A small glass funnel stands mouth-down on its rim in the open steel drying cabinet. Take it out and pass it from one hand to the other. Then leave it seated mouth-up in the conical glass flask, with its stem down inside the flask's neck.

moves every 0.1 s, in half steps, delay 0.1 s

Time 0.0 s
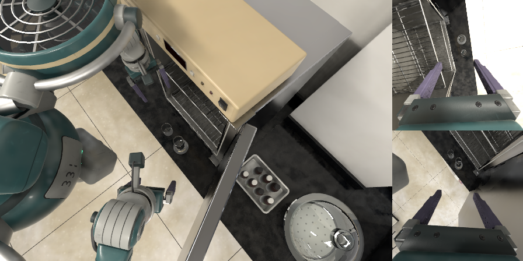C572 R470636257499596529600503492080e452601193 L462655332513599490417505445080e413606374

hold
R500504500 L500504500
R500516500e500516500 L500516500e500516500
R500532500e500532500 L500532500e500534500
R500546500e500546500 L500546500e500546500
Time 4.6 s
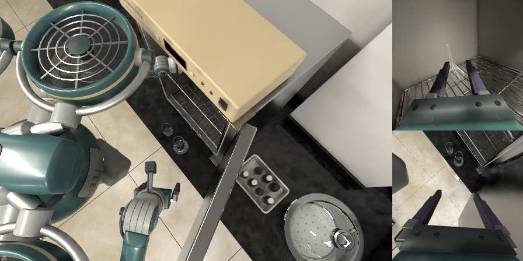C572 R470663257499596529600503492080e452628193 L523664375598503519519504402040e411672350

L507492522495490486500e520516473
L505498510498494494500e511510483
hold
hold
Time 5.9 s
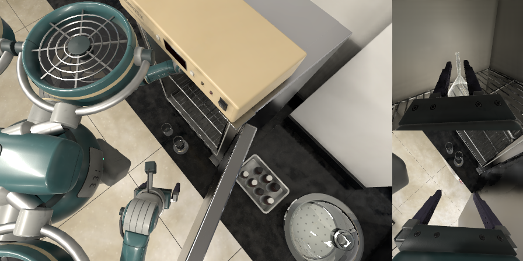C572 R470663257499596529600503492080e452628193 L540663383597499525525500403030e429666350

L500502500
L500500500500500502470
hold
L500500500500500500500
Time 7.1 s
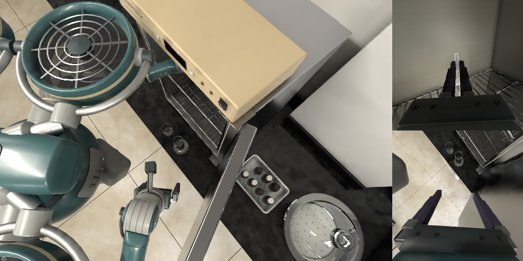C572 R470663257499596529600503492080e452628193 L541663383597499525525500403008e430665351

L490470497
L486472497
L490482497
L496492498
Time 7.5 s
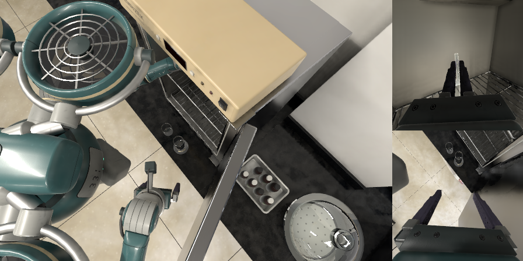C572 R470663257499596529600503492080e452628193 L539658383597500525525500403008e429667350

hold
hold
R500498504502498498500 L492498499494500500500
R503498508502496496500 L482498497486500501500
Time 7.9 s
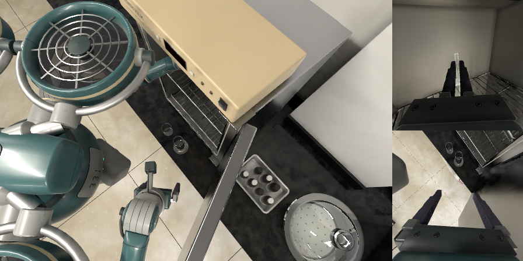C572 R470663257499596529600503492080e452628193 L538657383597499525525500403008e429667349

R505498514504494494500 L472498496476498502500
R507498518506492494500 L464498494468498500500
R507496520507490491500 L457498493464496500500
R508496524509488487500 L455498493460496503500
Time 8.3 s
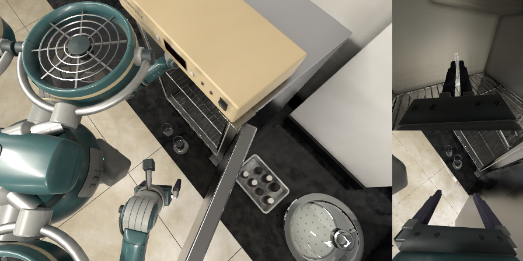C572 R471662260502595532600499497080e452628194 L532657382597505525526482405008e426671346

R508496530509486485500 L459500491460496503500
R508496532509486485500 L463502487460498503500
R508494532511486487500 L467506480460498501500
R508494532511486487500 L468506478460496501500
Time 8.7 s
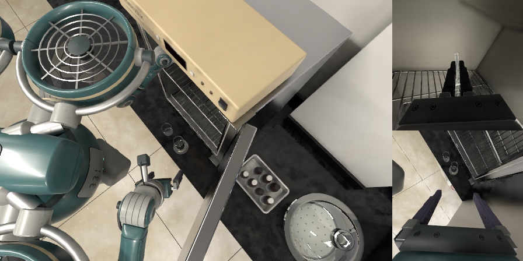C572 R473661267508591540599488508080e453629195 L522657379596515524529453416008e423676339

R506496532511486485500 L470508474460496503500
R506496534511486485500 L474510472460496503500
R504496534511484485500 L476512468460498503500
R504496534511484485500 L476514466460498501500
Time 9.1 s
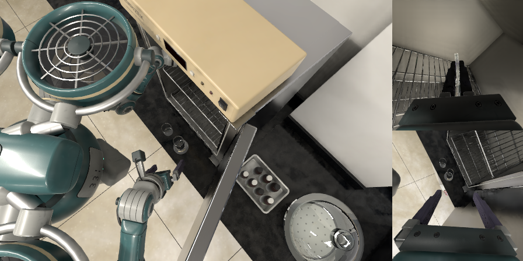C572 R474660273512588546596478515080e453631197 L517659374595522522531434431008e423677335

R502498532511486485500 L476514466460498503500
R504496532511486485500 L477516461460498503500
R502496534509486485500 L477516461460496503500e505506462
R500498534509486487460 L475518462460496503500
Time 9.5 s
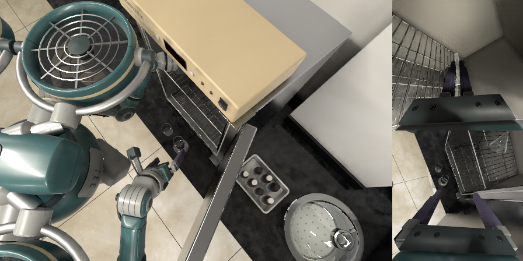C572 R475659281516582555591466525080e453633199 L511663365594530516534417456008e423680326

R500498534511486485460 L475518464460498503500
R498498534511486485460 L475518464460498503500
R498496536511484485500 L475518462458498503500
R498498536511484485460 L473518464460498503500
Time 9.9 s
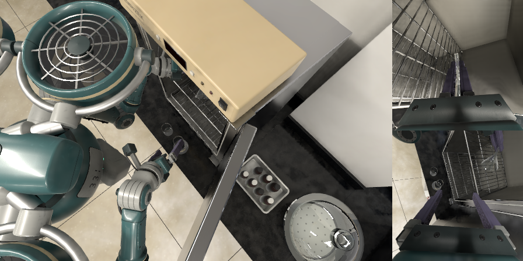C572 R475659287518577562585456530072e453635200 L506666358593534510536409479008e423681321

R498498534511486485462 L474518466460498503500
R494498534511486485500 L472518466460496503500
R494498534511486487500 L472518468460496503500
R494500534509486487500 L470518470460498503500
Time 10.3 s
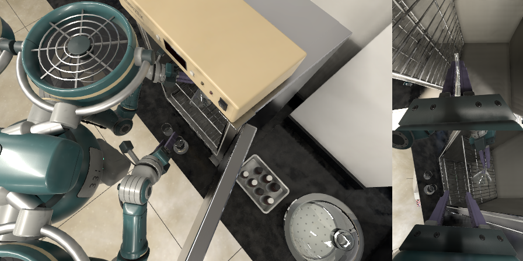C572 R474659295518570569576445535036e453638202 L501669351593537501537407507008e421681315

R494500536509486485500 L468518474460498501500
R492498537511484485500 L466518476460498501500
R492500535511484485500 L466516478460498503500e475504492
R490500537511486485500 L465516480460498503500e470506498
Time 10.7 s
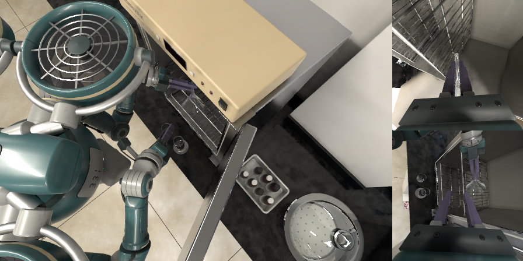C572 R473659303517562577564434539030e453641206 L493673345592537491538415537008e417682309

R490500537511486485500 L461516485460498503500e468506498
R490500535511486487500 L461514487460498503500e460504501
R488502533509486487500 L459514489460498503500e460502501
R490500531509488487500 L457514493460496503500e458502503
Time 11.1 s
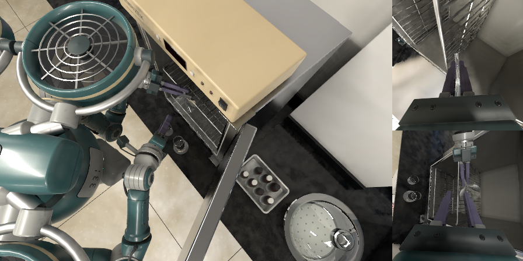C572 R471659310515555582555426540030e452644208 L486676342592536483538428558008e411683309

R492500525507490489500 L460512497462498503500e454502507
R491502521505492492500 L462510499466498502500e453500511
R495502516504494494500 L470508500474498500500e461500509
R497500512504496496500 L478506502482498501500e472500506
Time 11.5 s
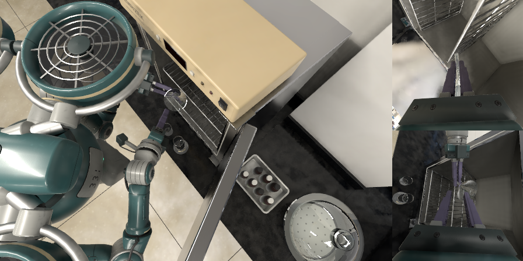C572 R469659315513551585547421540030e452646211 L477679342592532476538446575008e402683310

R498498506 Le486498505
L496500500498500500500
hold
hold
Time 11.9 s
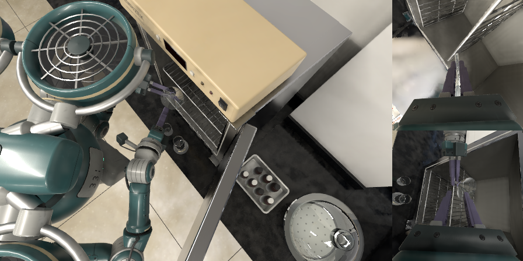C572 R469659316512549586545420539030e452646212 L475679342592531475538450578008e398683311

hold
R503508512
R508516528
R509524539
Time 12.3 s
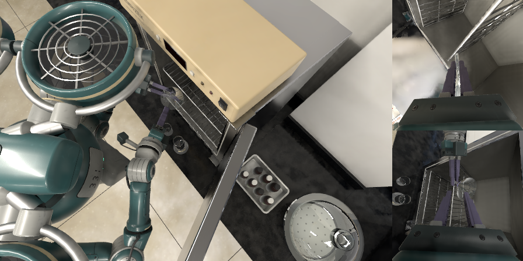C572 R469660317512549586545420539030e452647213 L475679342592531475538450578008e398683311

R509526543
R507524540500500502500
R506518532
R503510518500500500500
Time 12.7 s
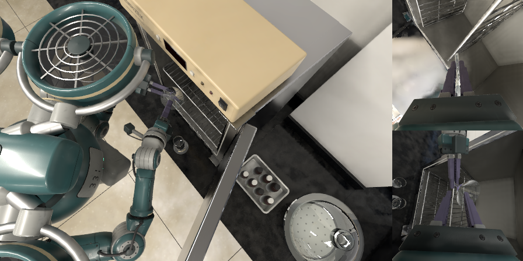C572 R471665326511549586546420540030e451648220 L475679342592531475538450578008e398683310

hold
hold
R500500500500500500470
hold
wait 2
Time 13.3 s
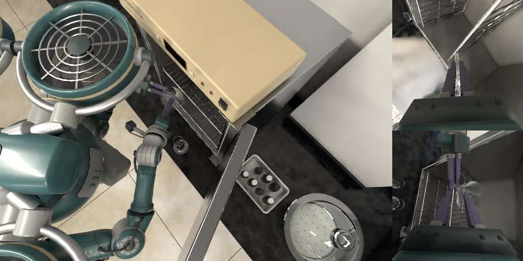C572 R471666327512549586545420540030e451648223 L475679342592531475538450578008e398683311

hold
hold
hold
hold
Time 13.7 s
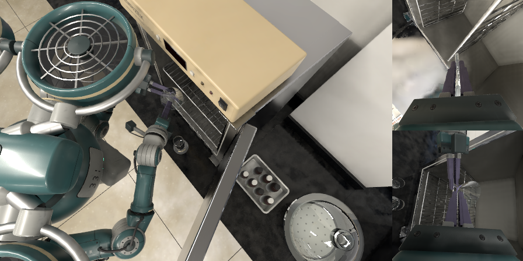C572 R471666327512549586545420540002e451648223 L475679342592531475538450578008e398683311

hold
hold
L500500500498500500527
hold
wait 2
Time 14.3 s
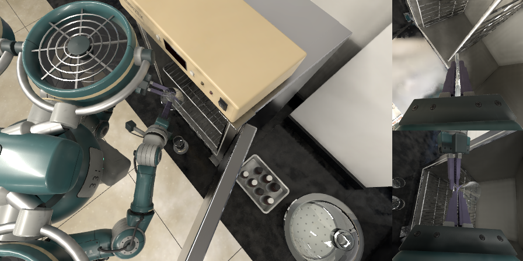C572 R471666327512550586545420540002e451648223 L475679342592531475538450578008e398683311

hold
hold
hold
hold
